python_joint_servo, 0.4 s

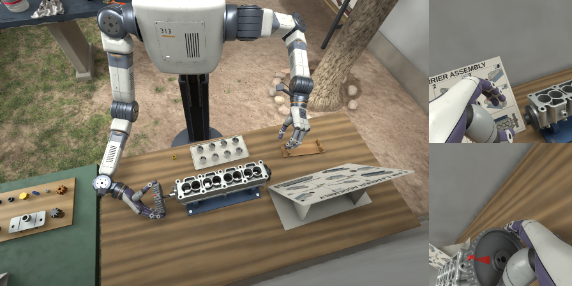R joints 22 8 3 59 81 -76 18, 574 -101 98, -25 97 0, 86 22 -46, 96, tips 15 -23 118, 20 112 121, 3 110 125, -13 108 121, -28 105 101. L joints -58 41 40 132 63 -22 18, 370 393 215, 44 -35 -82, -89 -24 -38, 48, tips 15 -15 124, 24 -78 126, 6 -78 125, -10 -40 66, -21 -39 59. Torso joints 824. Base. Camera 795 109 950, -49 1 -87, 0 100 1
right.servo_j([0.379, 0.139, 0.060, 1.038, 1.421, -1.321, 0.308])
right.gripper.move(0.096)
right.move_thumb(0.015, -0.023, 0.118)
right.move_index(0.020, 0.112, 0.121)
right.move_middle(0.003, 0.110, 0.125)
right.move_ring(-0.013, 0.108, 0.121)
right.move_little(-0.028, 0.105, 0.101)
left.servo_j([-1.015, 0.724, 0.690, 2.297, 1.099, -0.389, 0.318])
left.gripper.move(0.048)
left.move_thumb(0.015, -0.015, 0.124)
left.move_index(0.024, -0.078, 0.126)
left.move_middle(0.006, -0.078, 0.125)
left.move_ring(-0.010, -0.040, 0.066)
left.move_little(-0.021, -0.039, 0.059)
torso.move(0.824)
base.move(0.000, 0.000, 0.000)

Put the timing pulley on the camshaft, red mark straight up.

right.servo_j([0.366, 0.165, -0.010, 1.066, 1.470, -1.275, 0.339])
right.move_thumb(0.012, 0.005, 0.124)
right.move_index(0.019, 0.086, 0.127)
right.move_middle(0.006, 0.080, 0.125)
right.move_ring(-0.011, 0.095, 0.124)
left.servo_j([-1.018, 0.724, 0.690, 2.296, 1.101, -0.386, 0.315])
left.move_thumb(0.015, -0.015, 0.125)
left.move_index(0.023, -0.078, 0.126)
left.move_middle(0.006, -0.079, 0.125)
left.move_little(-0.022, -0.039, 0.059)
